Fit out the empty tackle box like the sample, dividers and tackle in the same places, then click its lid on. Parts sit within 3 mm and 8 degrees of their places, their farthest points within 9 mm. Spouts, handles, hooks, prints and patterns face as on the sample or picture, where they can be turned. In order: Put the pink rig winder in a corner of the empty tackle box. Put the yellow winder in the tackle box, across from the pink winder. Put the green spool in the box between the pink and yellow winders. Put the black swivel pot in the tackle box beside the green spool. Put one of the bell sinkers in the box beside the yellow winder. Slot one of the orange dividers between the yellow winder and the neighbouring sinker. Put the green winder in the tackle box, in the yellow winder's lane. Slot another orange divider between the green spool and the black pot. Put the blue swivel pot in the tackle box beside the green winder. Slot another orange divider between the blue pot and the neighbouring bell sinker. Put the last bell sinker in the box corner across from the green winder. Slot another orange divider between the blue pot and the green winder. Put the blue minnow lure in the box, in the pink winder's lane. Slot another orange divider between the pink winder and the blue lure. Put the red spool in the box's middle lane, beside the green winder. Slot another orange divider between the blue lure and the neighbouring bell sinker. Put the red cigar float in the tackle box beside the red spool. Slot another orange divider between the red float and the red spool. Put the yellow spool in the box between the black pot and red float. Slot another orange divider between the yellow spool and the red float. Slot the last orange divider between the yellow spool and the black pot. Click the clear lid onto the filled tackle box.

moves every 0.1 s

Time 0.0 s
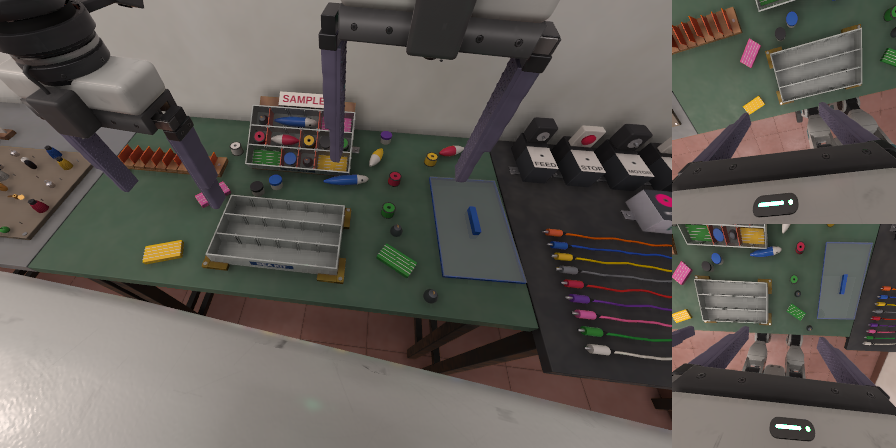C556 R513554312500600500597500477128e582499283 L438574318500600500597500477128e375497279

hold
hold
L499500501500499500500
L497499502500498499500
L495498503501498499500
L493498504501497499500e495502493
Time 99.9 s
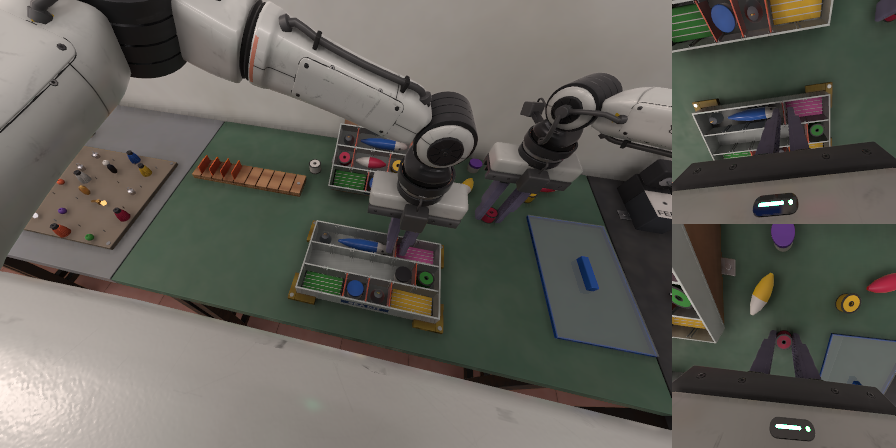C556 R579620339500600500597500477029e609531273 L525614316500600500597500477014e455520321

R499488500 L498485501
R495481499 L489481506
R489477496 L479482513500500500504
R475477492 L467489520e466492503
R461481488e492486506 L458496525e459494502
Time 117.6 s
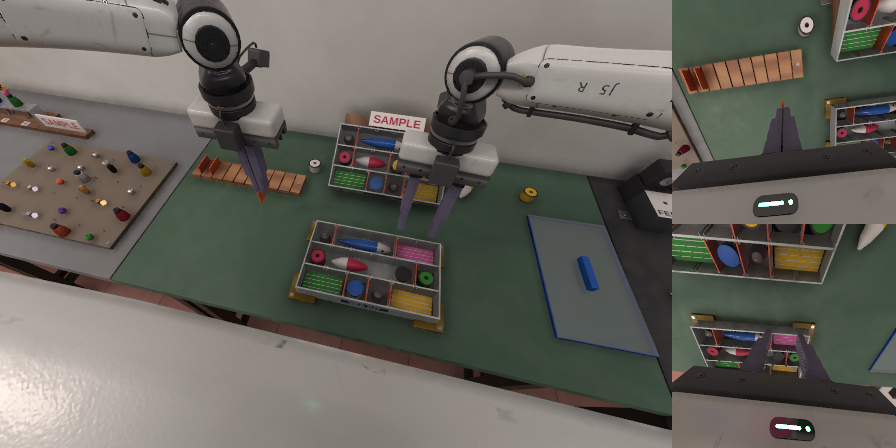C556 R536606323494598481595500469046e594526285 L462601342500600501597501477000e396514312

R547500520504503498500 L538500464e523493511
R546500520504503499500 L538500464e525493511
R547500520504503498500 L537500464e529494511
R547500520504504498500 L537500464e532494511
R546500520503504498500 L534501467e532496510
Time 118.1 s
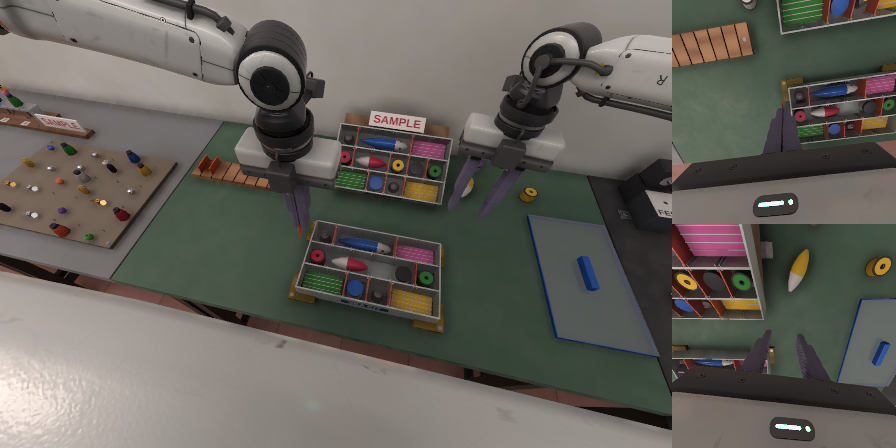C556 R563606334495599489593500463046e604526278 L483601321500600501597501477000e412510318

R547501520503503498500 L529502472e529498508
R547500520504503498500 L520505481e522499505
R546500520504503498500 L512508489
R546500520504504498500 L505507496
R545501519504504498500 L501504500
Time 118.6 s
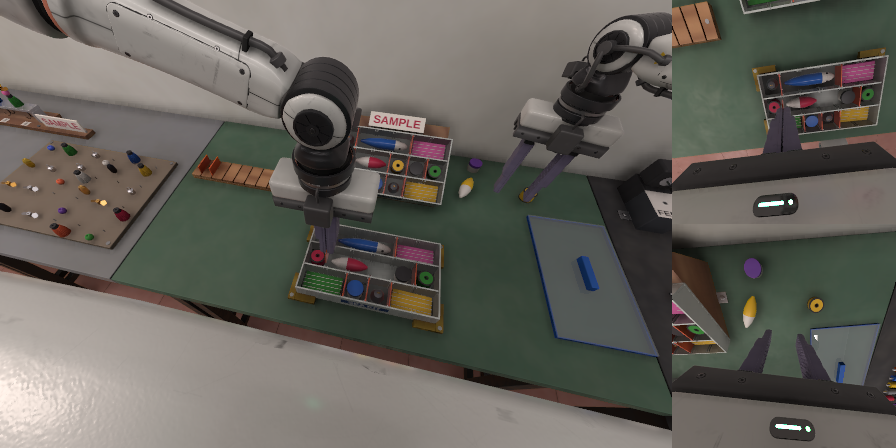C556 R589606345497600495590500456046e606528276 L493604312500600500597500477000e423510320

R541503517504503498500
R535506515503502498500
R523510510502501498500
R511512505
R504509502501501499500
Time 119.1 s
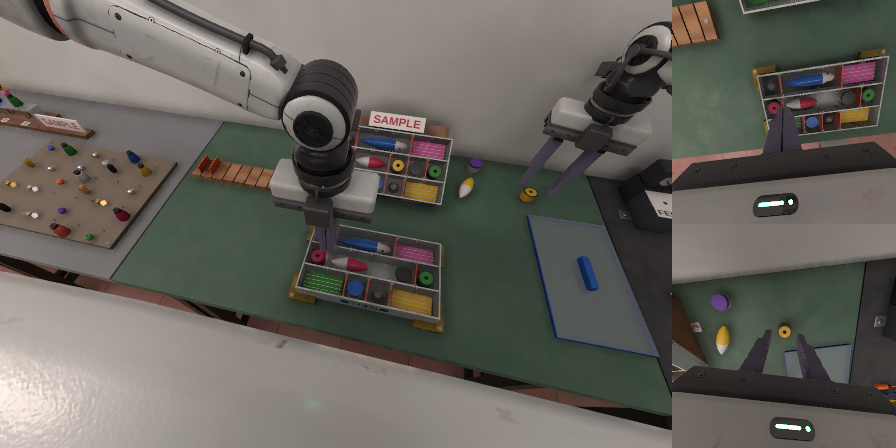C556 R605611352500600499588500453046e605532278 L493604312500600500597500477000e423510320

R501505501
hold
hold
hold
R500503501 L500503500500501500500
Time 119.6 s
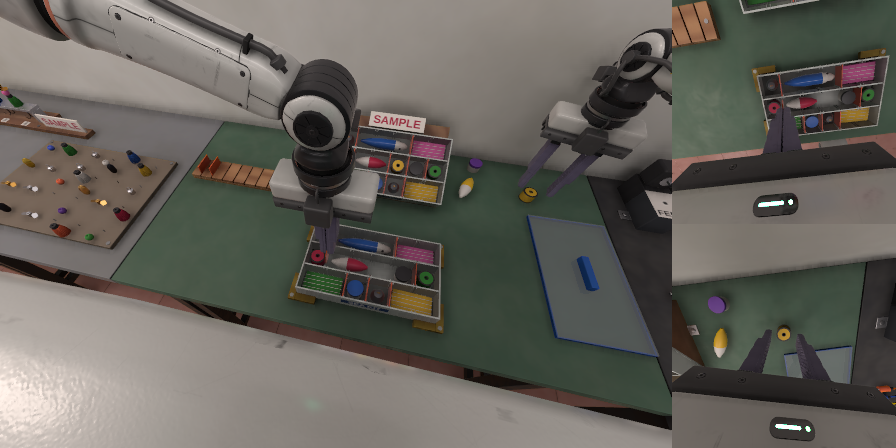C556 R605612352500600500588500453046e605532278 L493604312500600500597500477000e423510320

R500506501 L500505499
R500509501 L500508499
R500510500 L500511500
R500508500 L500514501
R500505500 L500517500
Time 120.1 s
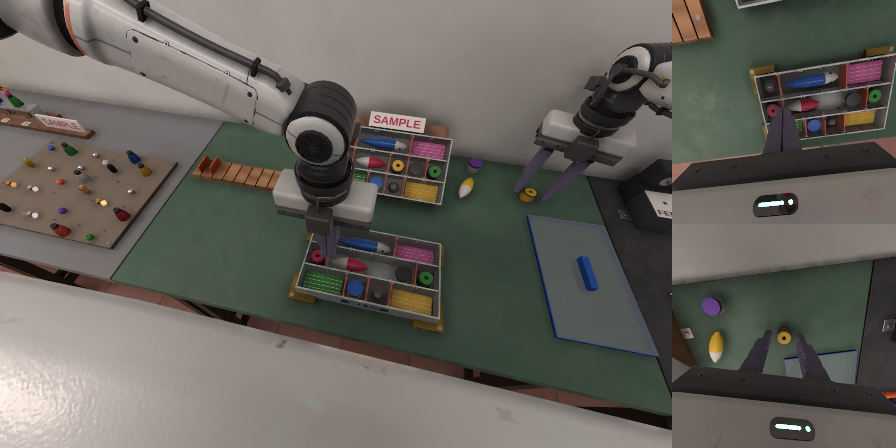C556 R605616352500600500588500453046e604535279 L493609312500600500597500476000e424513322

L499521500
L499521500
L500515499
hold
L499504499
R501501501 L499501499
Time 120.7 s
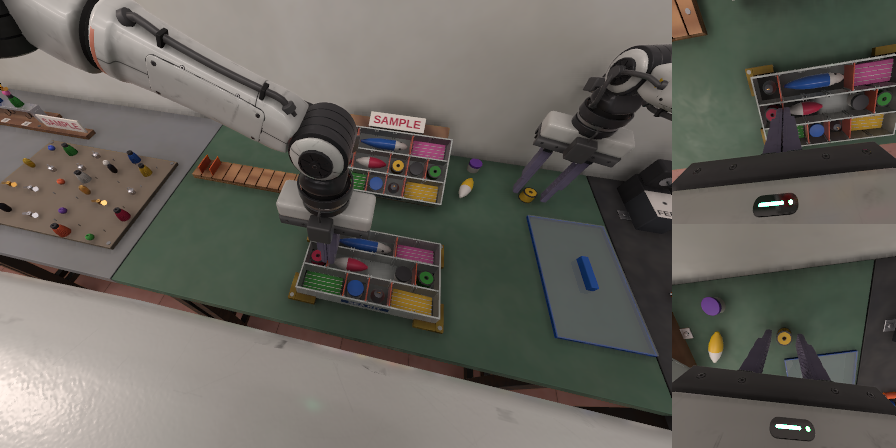C556 R605617352500600500588500453046e604535279 L493614312500600500597500476000e425516322

L499500499
hold
R500499500500500500481 L500500499500500500513
hold
hold
hold
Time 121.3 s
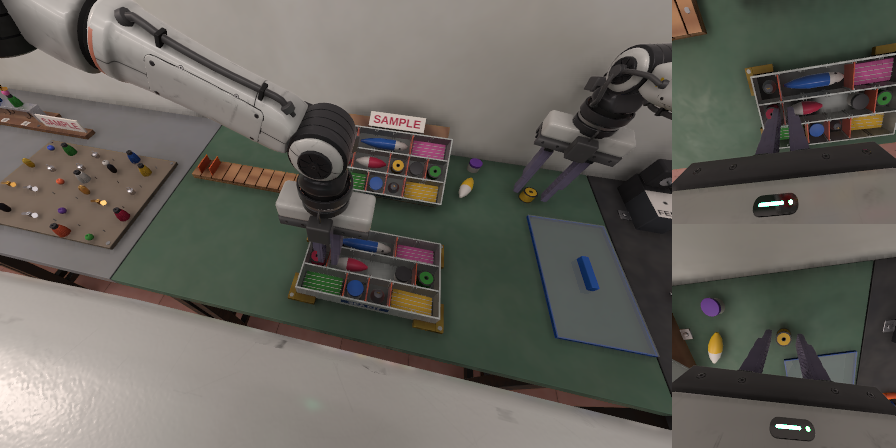C556 R606617352500600500588500453039e604535279 L493614312500600500597500476014e425516322

hold
hold
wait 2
R500495500 L500492501
R499488499 L498484502e496488496
R495480497500499500500 L490481508
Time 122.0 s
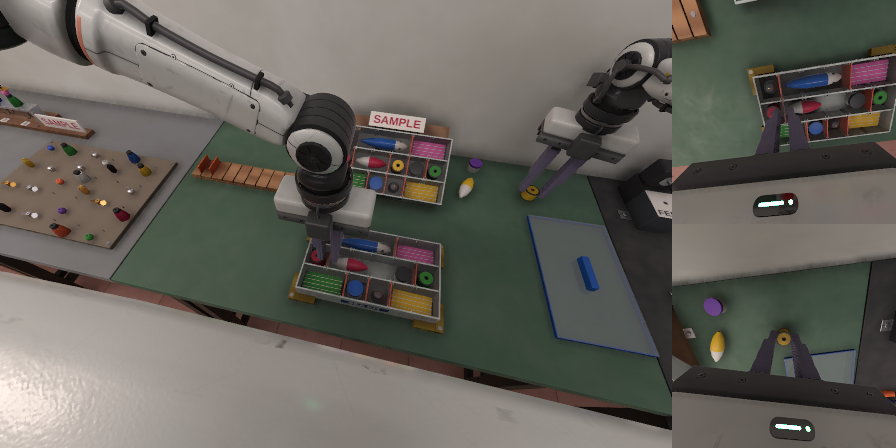C556 R605614352500600500588500453028e604533278 L492610312500600500597500476014e424513321

R488476493 L481482516500500500504
R473476487500498500500 L471489526
R461481479500497500500 L463496533
R455488476500496500500 L460500536
R452494475499496501500e505489493 L459500536e468505487
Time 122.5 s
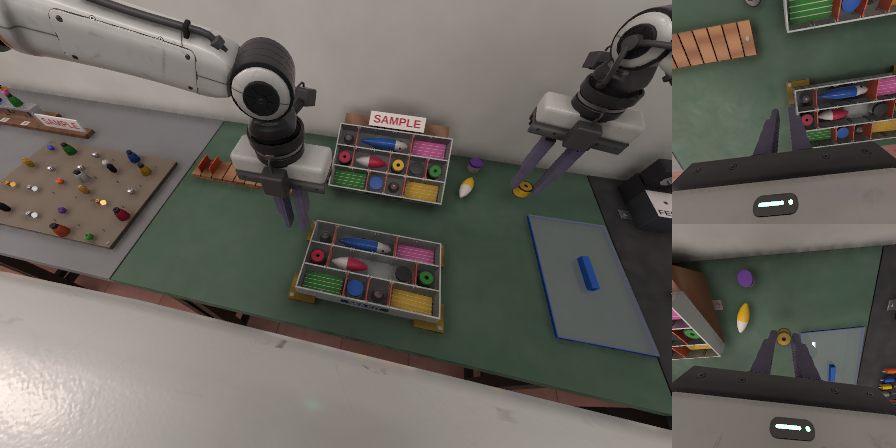C556 R589603344501600501590500457028e610526272 L476605327501600500597499476018e405514316

R451498474499496501500 L459501536e472504487
R451500474499496501500 L459500536e475505487
R452500474499496501500 L459501536e480507489
R452500475500496501500 L460500536e483506490
R452500475500496501500 L460500536e487505492
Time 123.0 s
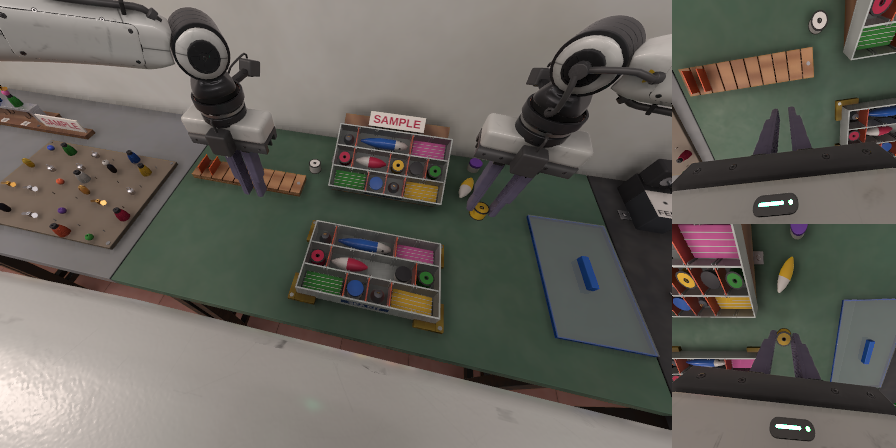C556 R565602331500600500593500463028e609522272 L455605346501600500597499476018e392517309

R451500475499496500500 L459500536e490506494
R451500475499496500500 L459500536e494506497
R452500475499496501500 L460500536e497506499
R453500475500496501500 L463500533e500505501
R453501475500496501500 L468502528e503503503
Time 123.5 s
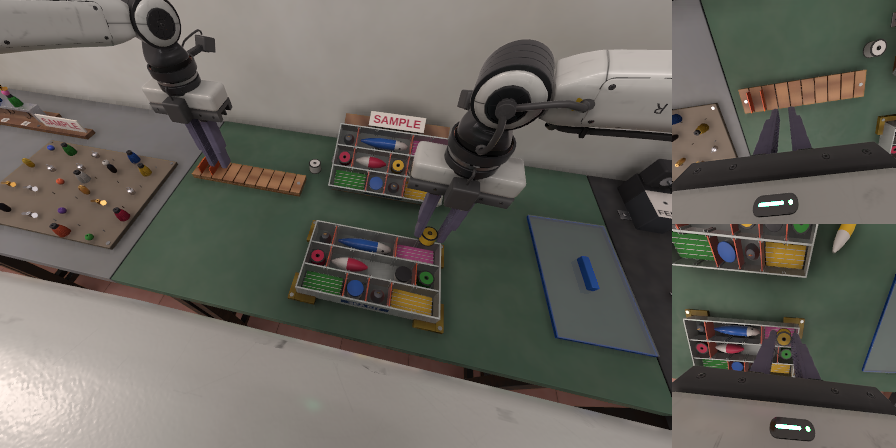C556 R535602316501600501596500472028e599520281 L431605367501600500597499476018e389520308

R456501477499496501500 L478505520e504504504
R462502480499496500500 L487508512
R473505486 L495507506
R485508492500499501500 L499504502
R494507496
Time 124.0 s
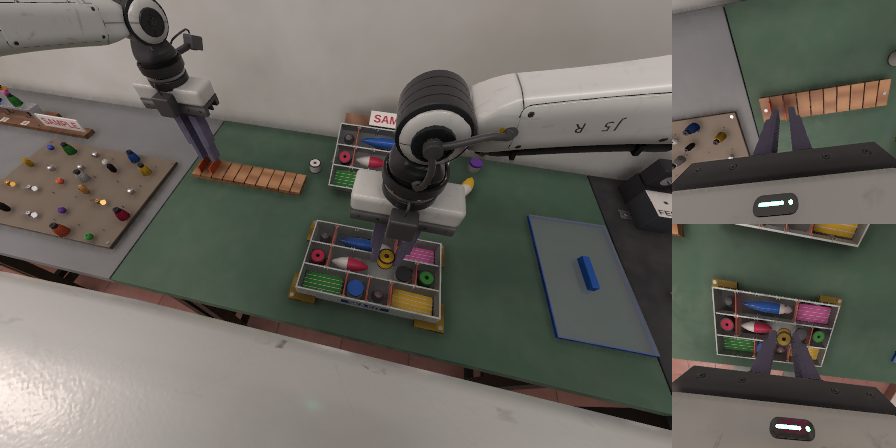C556 R517604307500600500597500477028e588520288 L424608374500600500597500476018e390522309

R499504499
R500501500
hold
hold
R500503500 L501503500
R500508501 L501506499
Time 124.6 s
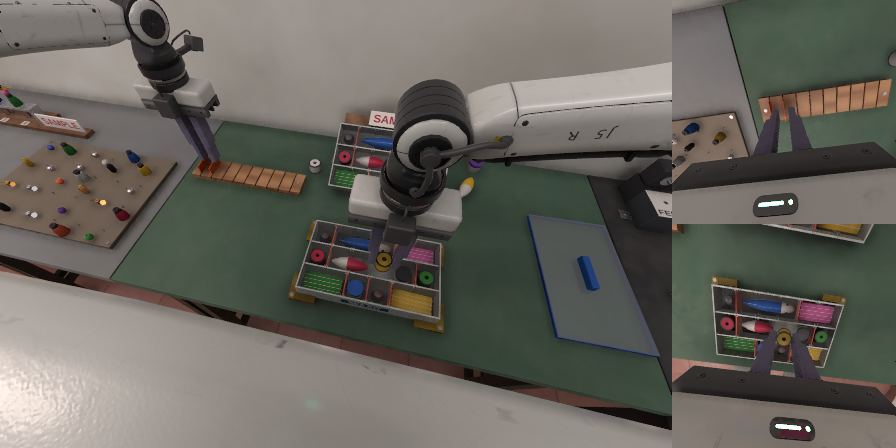C556 R517606306500600500597500477028e588521288 L424609374500600500597500476018e390522309

R500513501 L500508499
R500516500 L500510500
R500516500 L500508500
R500514500 L500505500
R500510499
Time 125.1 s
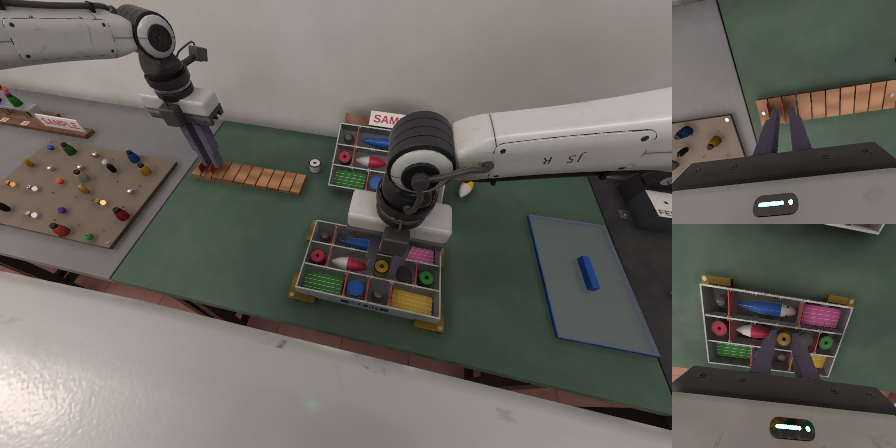C556 R517614306500600500597500477028e587526289 L424613373500600500597500476018e390524310

R500505500
hold
hold
R500500500500500500503 L500500500500500500483
hold
hold
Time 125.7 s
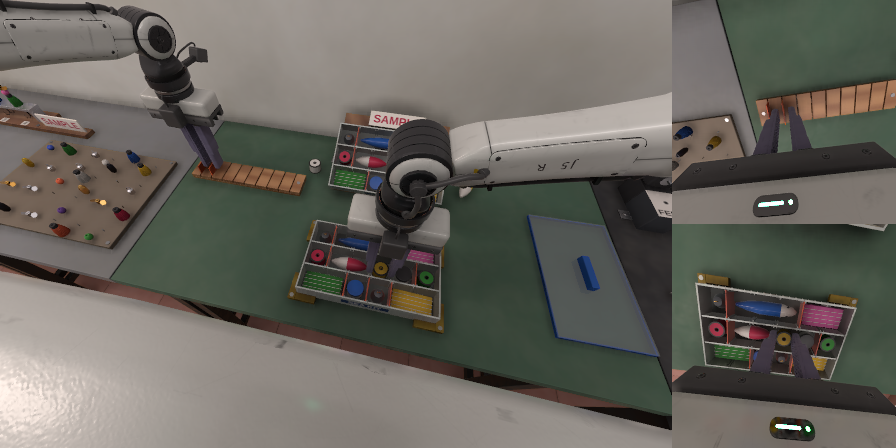C556 R517615306500600500597500477028e587526289 L424613373500600500597500476018e390524310

hold
hold
hold
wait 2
R500497500 L500492500
R500493500 L501484499
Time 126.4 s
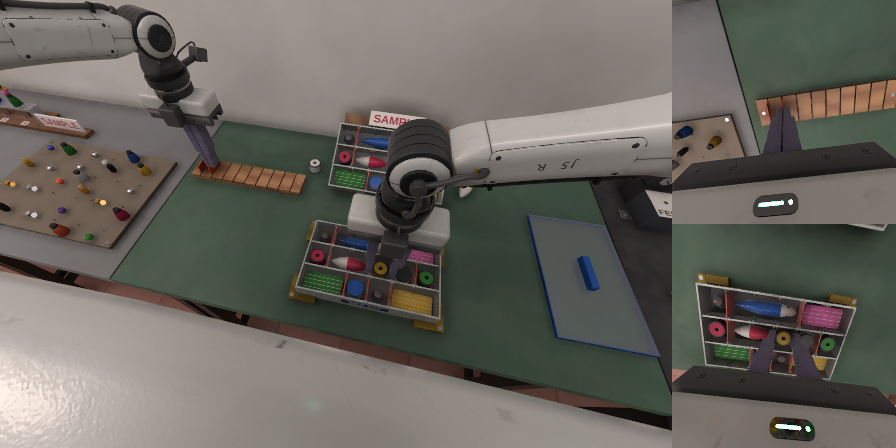C556 R517615306500600500597500477031e587526289 L424612373500600500597500476000e390524309

R500488500 L507478495
R503484500 L515476490
R515485500 L526480481e499488497
R529488499500499500497 L536486473e502487499
R541494499 L542493469e505491502
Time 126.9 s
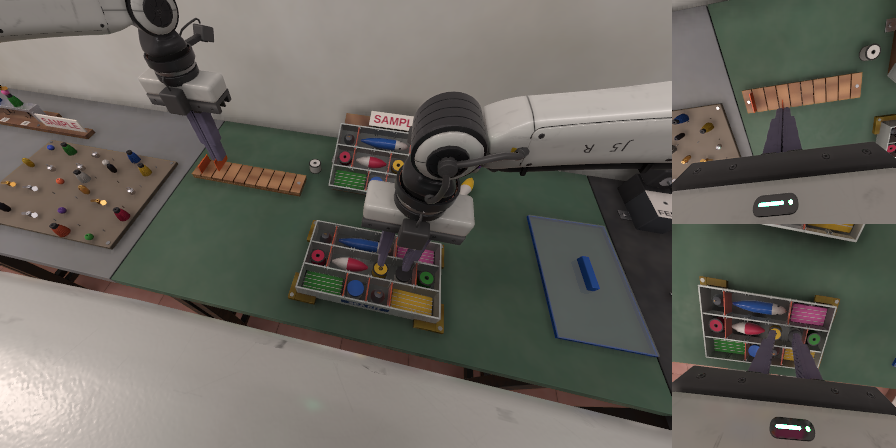C556 R523607306500600500597500477031e594522285 L436601365500600501597500476000e389518308

R548499499 L543498469e508493504
R550500499 L542500469e511493506
R550500499 L542499469e514494508
R550500499 L542500469e517494510
R550500499499499499500 L542500469e520494511
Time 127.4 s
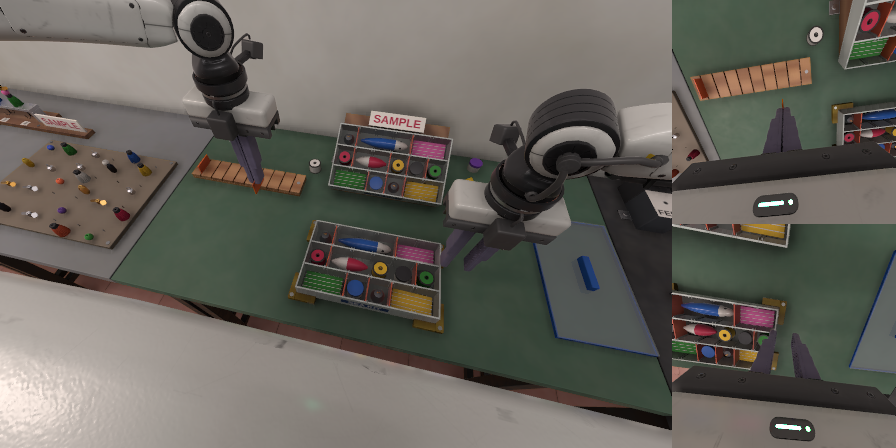C556 R551607306499600500597501478028e614523267 L459601347499600501597501476000e396514311

R550500499 L542500468e525494512
R550501499 L543501468e527494512
R550500500 L543500469e530494512
R550500500 L542500469e533494511
R550500499500499500500 L542500469e536495510
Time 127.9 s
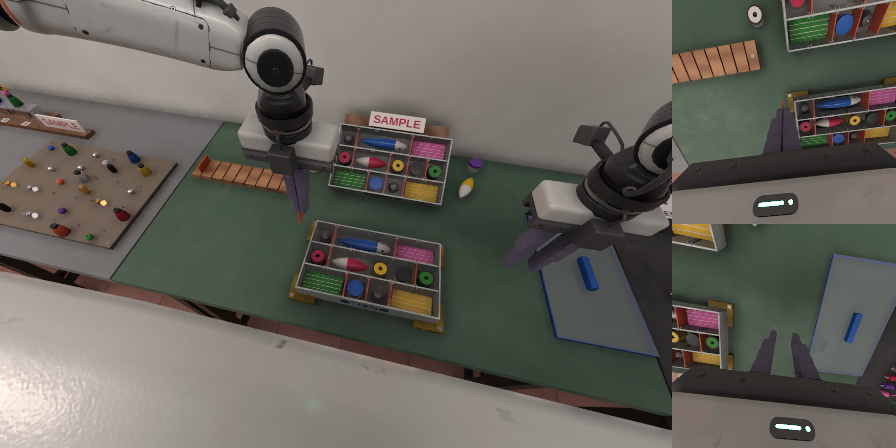C556 R579607305500600500598500479028e625525247 L483601329499600501597501476000e412510318

R550500499 L542499469e538496509
R550500499 L542500469e540496507
R549500499 L541500470e542496504
R544502499500499499500 L538501472e539498502
R537504500 L533501476e534501501
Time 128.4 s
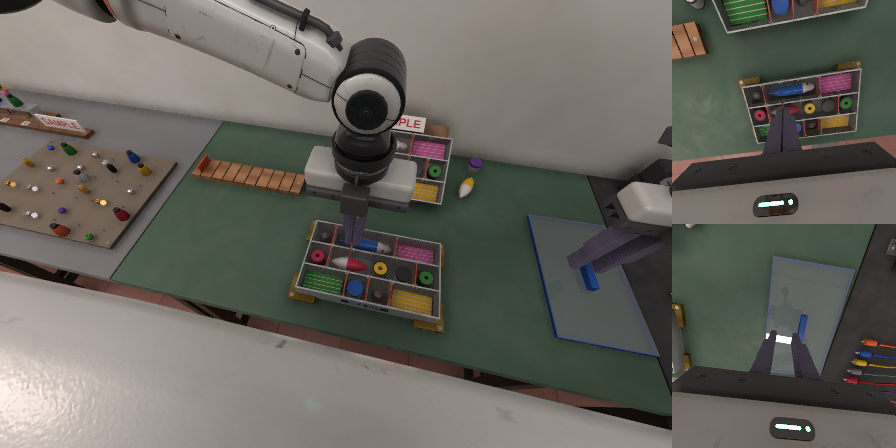C556 R604607304499600500598501480028e629527234 L503601314499600501597501476000e435508321

R525507500 L522505484e524502500
R513509500 L513508491
R505507500 L506507496
R501504500 L502504499
hold
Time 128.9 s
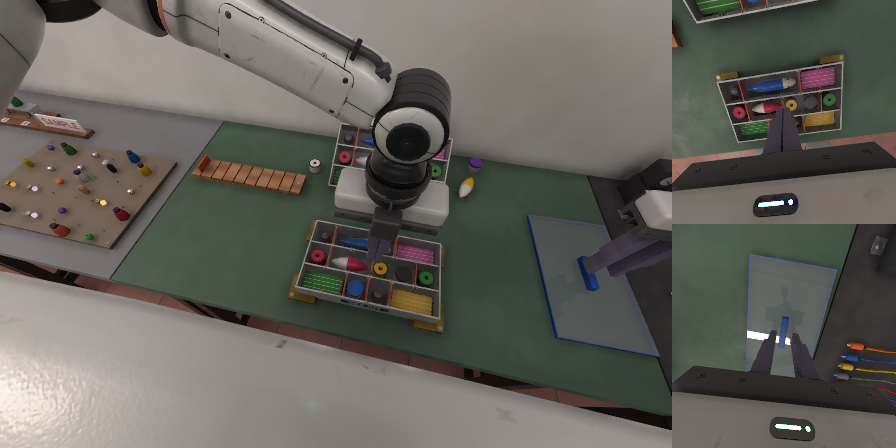C556 R613611304500600500598500480028e629528232 L512604307500600500597500476000e444509321

hold
hold
hold
L499502500499499500500
L499505500
L500509500
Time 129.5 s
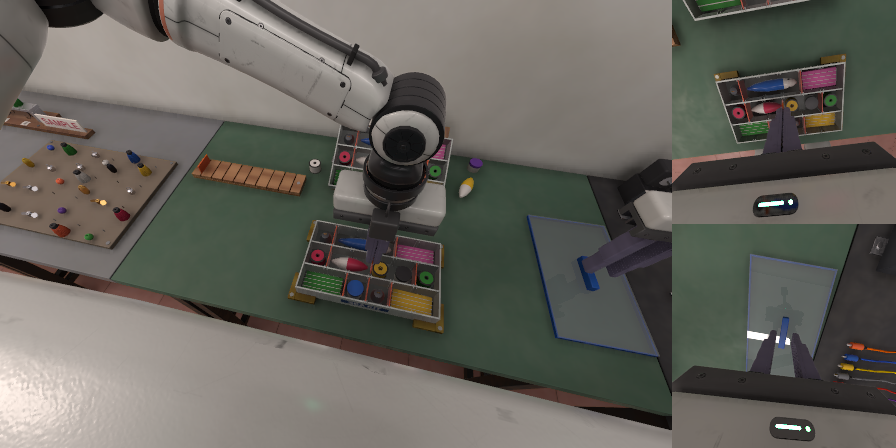C556 R613611304500600500598500480028e630528232 L512605307500600499597500477000e443510321

L500511500
L500514500
L500517500
L499521500
L499522500
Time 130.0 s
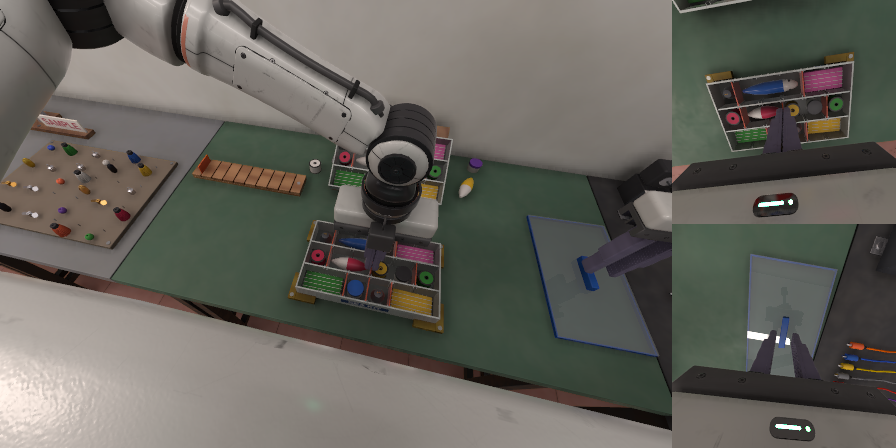C556 R613611304500600500598500480028e630528232 L512613307500600500597500477000e445514322

L499516500
hold
L499504500
L499501500
L499500500
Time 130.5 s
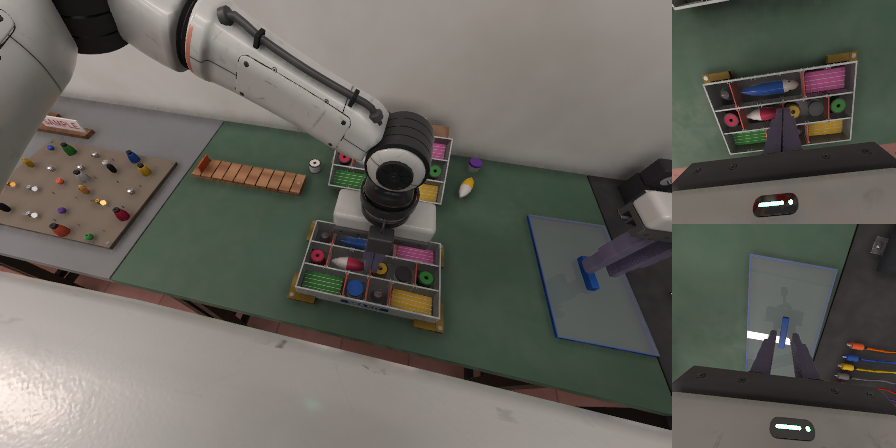C556 R613611304500600500598500480028e629528232 L512614307500600500597500477000e445515322

L500499500500500500513
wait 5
L500500500
hold
hold
hold
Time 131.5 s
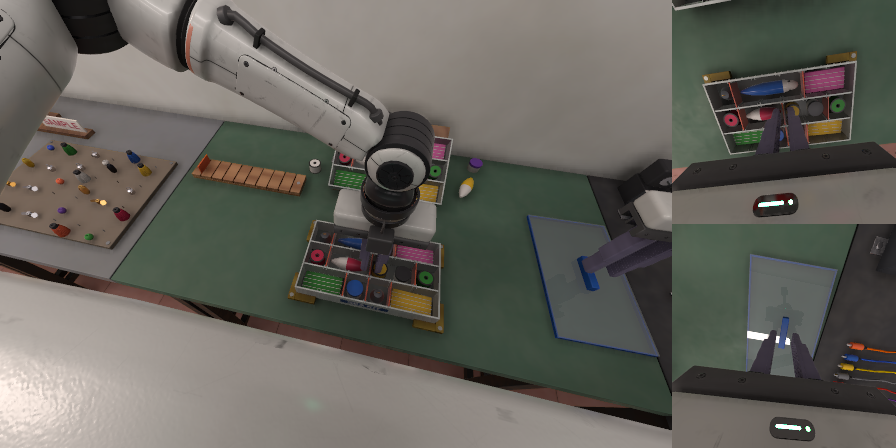C556 R613611304500600500598500480028e629528232 L512614307500600500597500477014e445515322

L500494500e501492498
L501488500500500500487e499491498
L505486498e502493498
L510488498
L510497498
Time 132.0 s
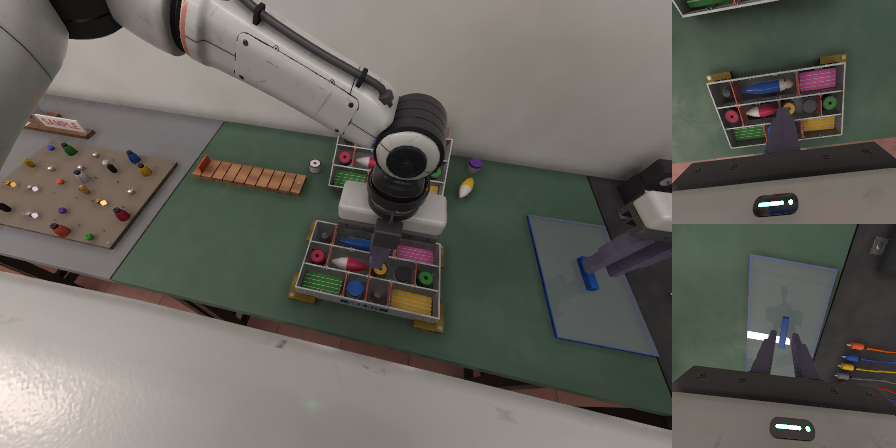C556 R613611304500600500598500480028e630528232 L515608307500600500597500477000e447512321

L507506498
L503508499
L501505500
hold
L500501500
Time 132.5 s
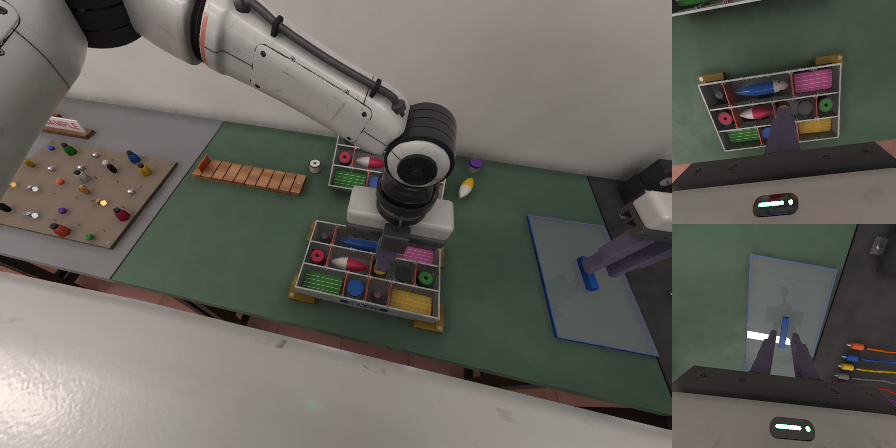C556 R613611304500600500598500480028e629528232 L516611306500600500597500477000e449514321

L500504500
L500508500
L500509500
L500508500
L501505500
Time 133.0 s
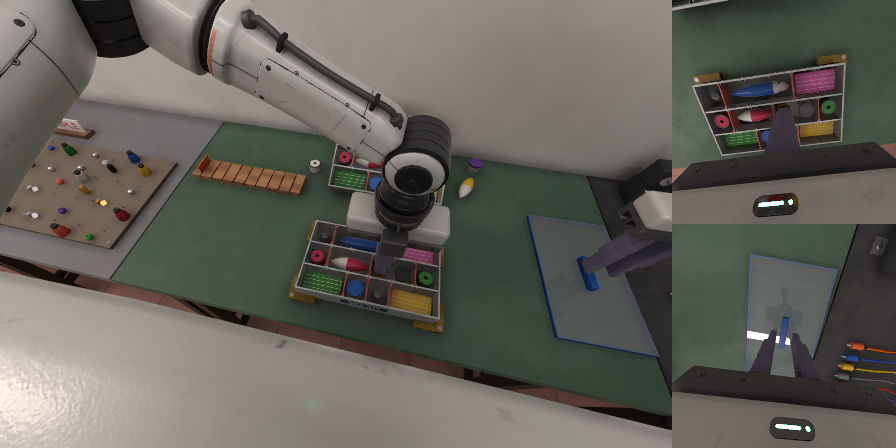C556 R613611304500600500598500480028e629528232 L516614306500600500597500477000e450516322

hold
L502502500
hold
hold
hold
L501500499
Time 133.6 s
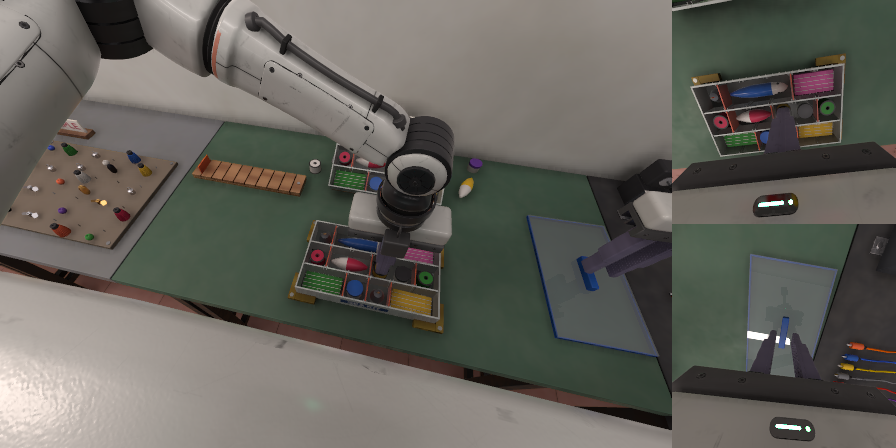C556 R613611304500600500598500480028e630528232 L517614306500600500597500477000e450516322

L501499499
L500497500
L500494500
L500490500
L498487501
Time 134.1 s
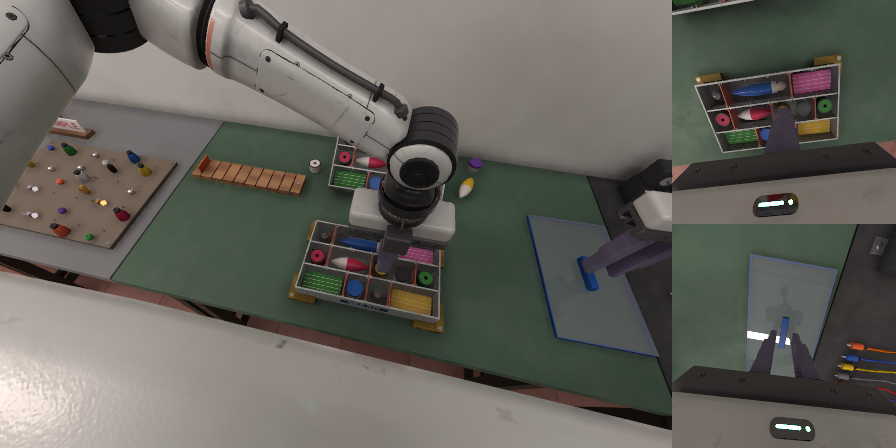C556 R613611304500600500598500480028e629528232 L517611306500600500597500477000e450515321

L490485507
L481484513500500500518e477489500
L470489521e467491500
L461496526e459497500
L457499528e456501499
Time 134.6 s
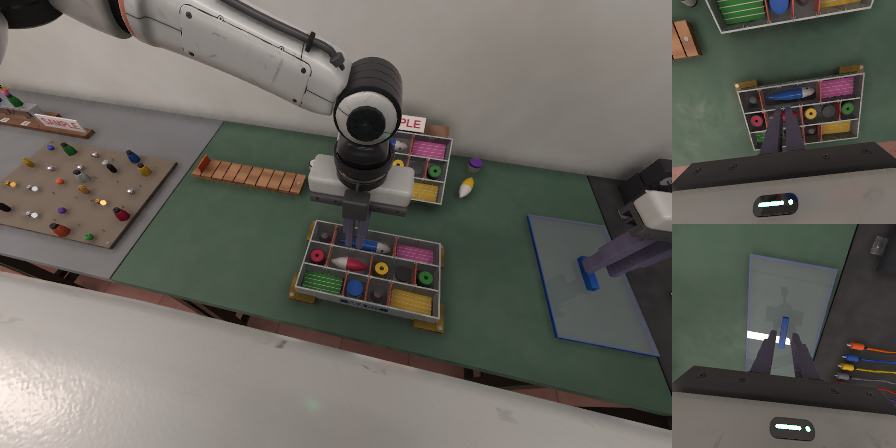C556 R613611304500600500598500480028e629528232 L502605317501600500597499477017e434510322

L457500529e457501496
L457500529
L457500529
L458500529
L458501529e467503489
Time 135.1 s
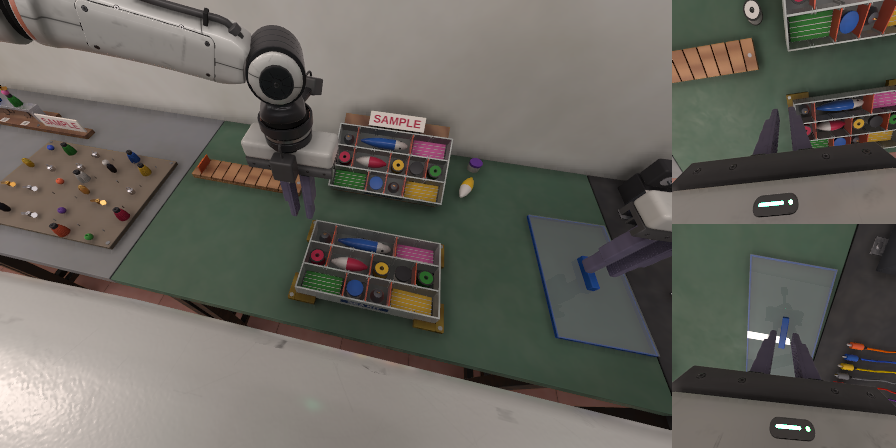C556 R613611304500600500598500480028e630528232 L478605333501600500597499477018e410513318

L457501529e470503488
L457500529e472505488
L457500529e475506488
L458500529e479506489
L458500529e482506490
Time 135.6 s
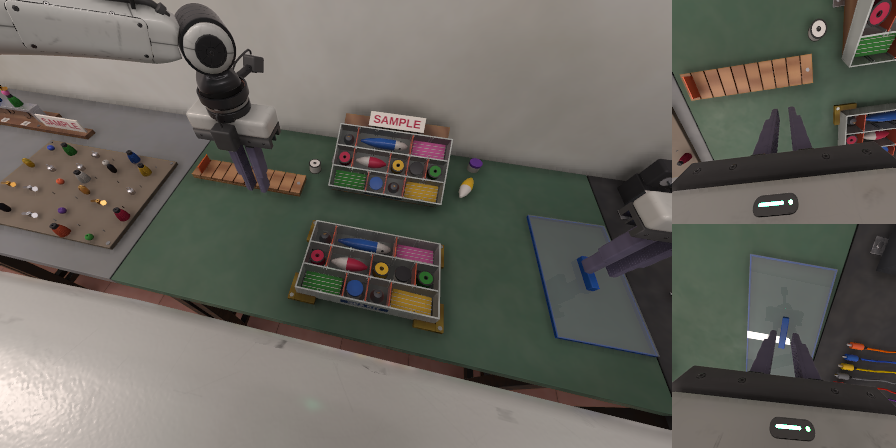C556 R613611304500600500598500480028e630529232 L454605350501600499597499477018e395516311

L458500529e485505491
L457500529
L457500529
L458500529
L459500528
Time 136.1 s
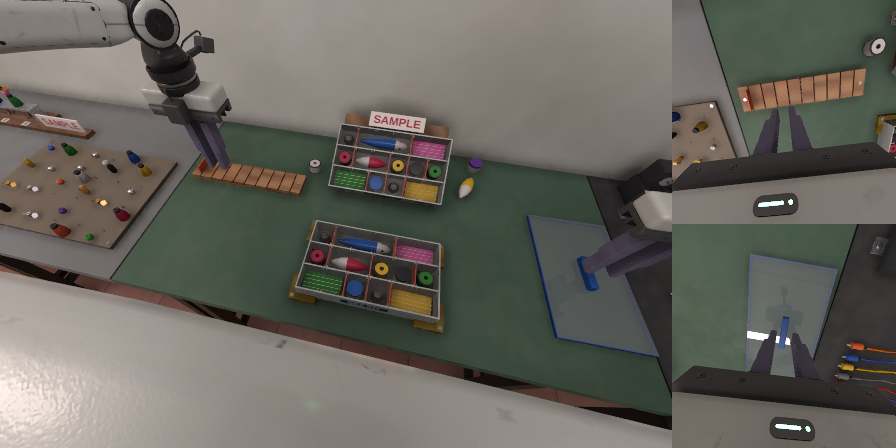C556 R613611304500600500598500480028e629528232 L431605366501600499597499477018e388520307

L462501525e500503501
L468502522e503501503
L478504516
L487508510
L494507505
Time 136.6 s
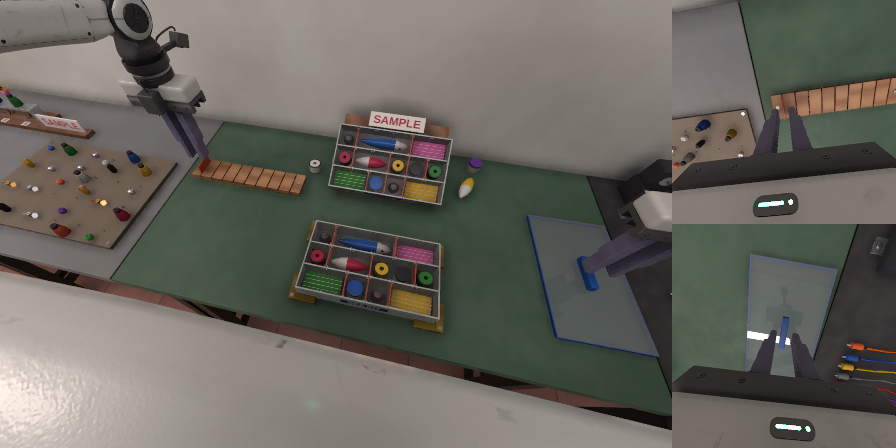C556 R613611304500600500598500480028e629528232 L418608375501600499597499477018e389522308

L499503501
L500501500
hold
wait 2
L501503499
L502507499
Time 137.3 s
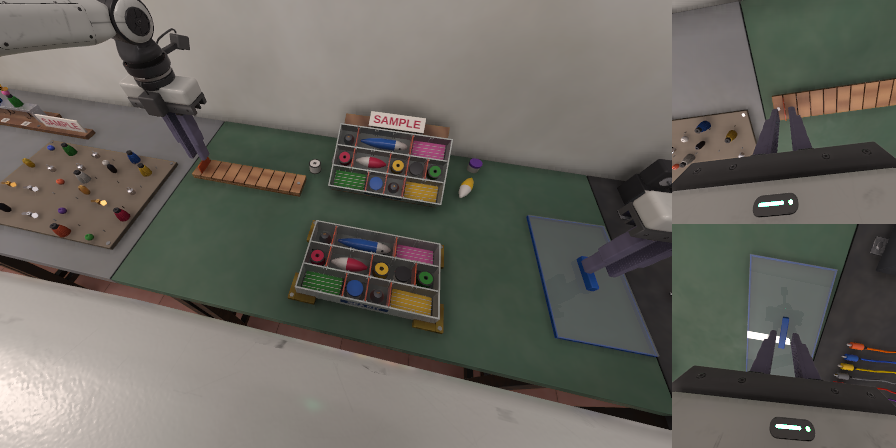C556 R613611304500600500598500480028e629528232 L418609375500600500597500477018e389523308

L501509499
L500510500
L500508500
L500505500
hold
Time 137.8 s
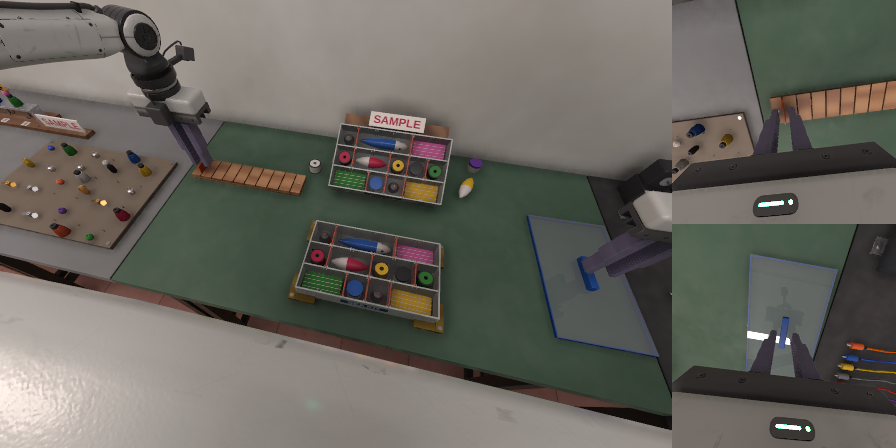C556 R613611304500600500598500480028e630528232 L418613375500600500597500477018e389525309

hold
L500500500500500500482
hold
hold
hold
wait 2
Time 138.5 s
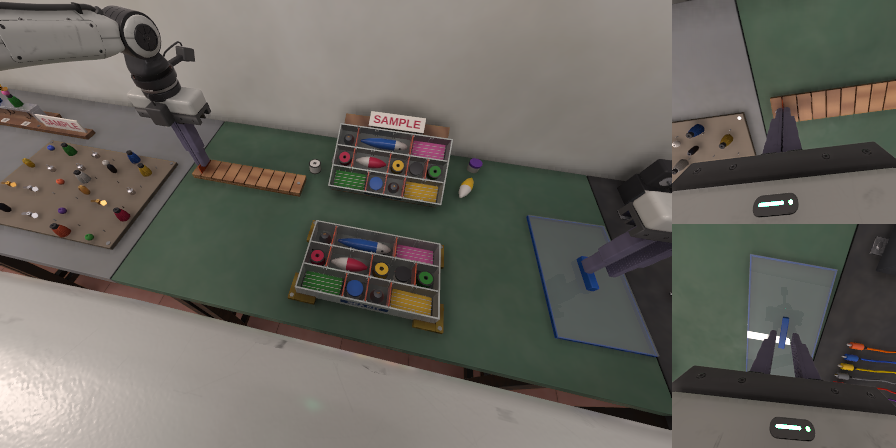C556 R613611304500600500598500480028e629528232 L418614375500600500597500477000e389525309

hold
hold
L500492500
L502484499
L508478495
L515476490
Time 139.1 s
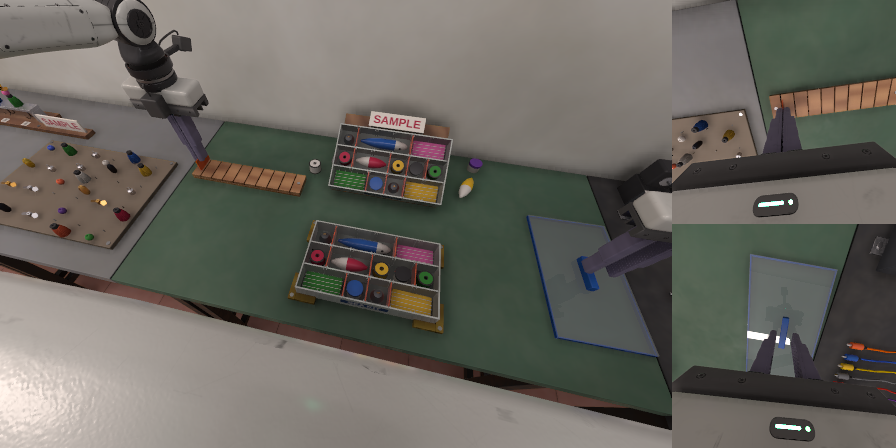C556 R613611304500600500598500480028e630528232 L419607374500600500597500477000e388522308

L528480481e499485496
L539487474
L544494471
L545498470
L546499470
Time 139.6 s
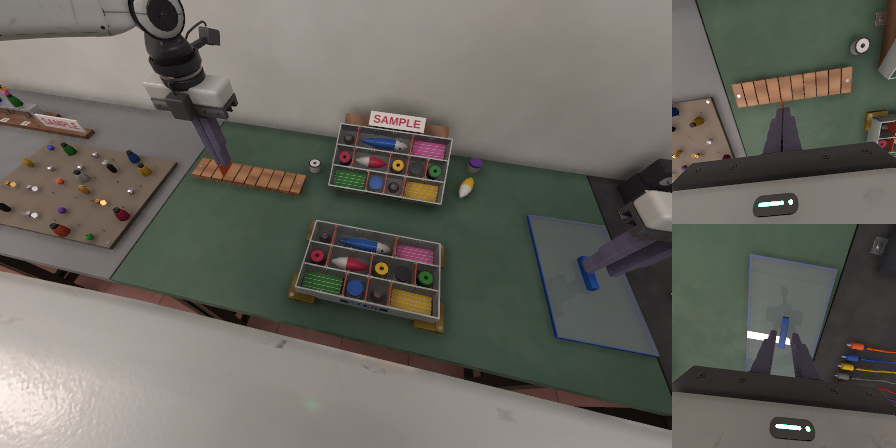C556 R613611304500600500598500480028e630528232 L440601360500600500597500477000e389517307

L545500470e515492509
L545501471e518490510
L545500471
L545500470
L545500470
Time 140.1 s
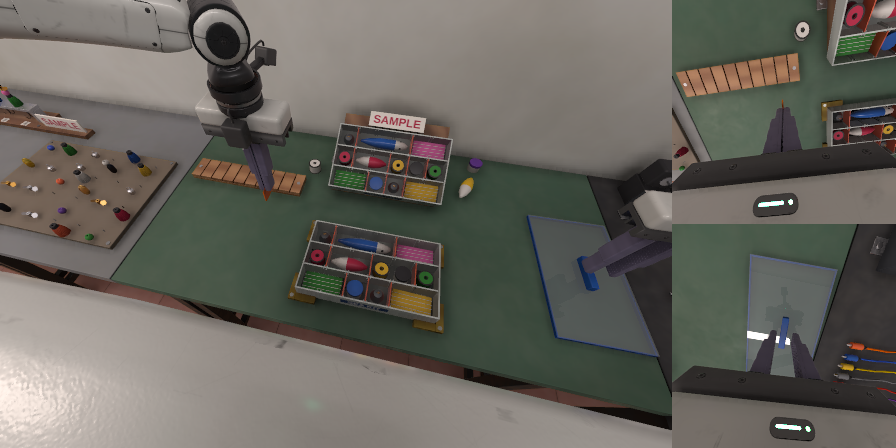C556 R613611304500600500598500480028e630528232 L465601343500600500597500477000e400513313

L545500470e532493513
L545500470e535491512
L546500471
L545500470
L545500470
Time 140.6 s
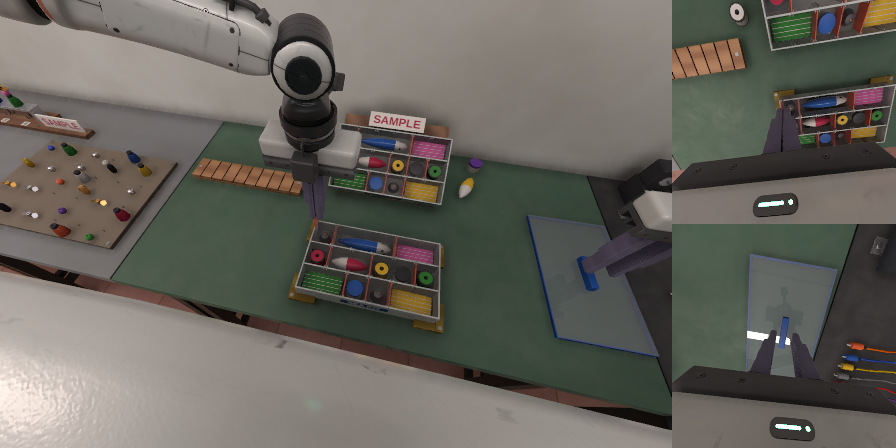C556 R613611304500600500598500480028e629528232 L490601326499600500597500477000e420509320

L545500471e544495505
L545500471
L544500471
L541500473
L535501477
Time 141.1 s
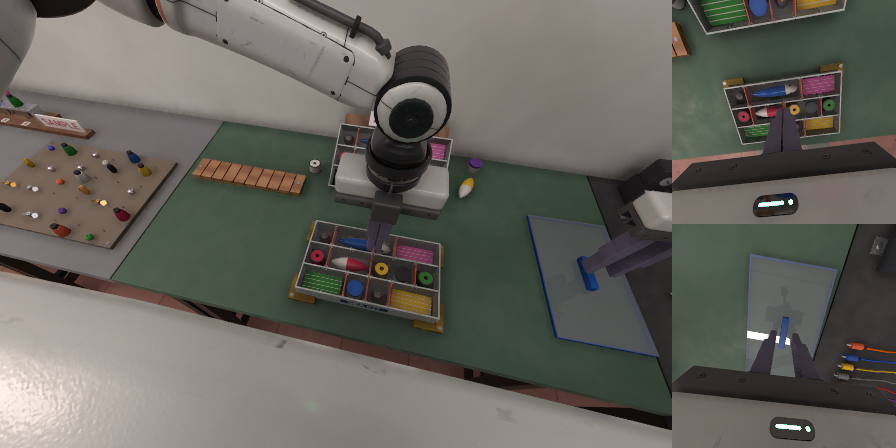C556 R613611304500600500598500480028e629528232 L515601310499600500597501477000e445508320

L525505484e527501496
L514508491
L506507496
L502504499
hold
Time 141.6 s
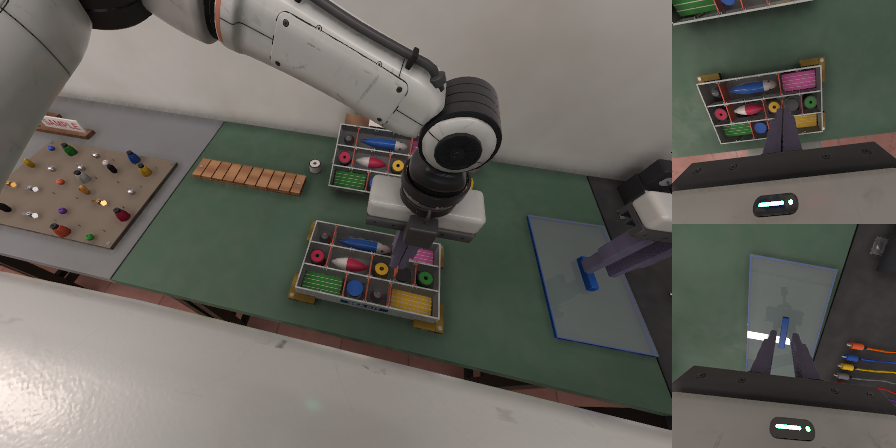C556 R613611304500600500598500480028e629528232 L522604305500600500597500477000e454510319

hold
L499503500
L499505501
L499508501
L500511500
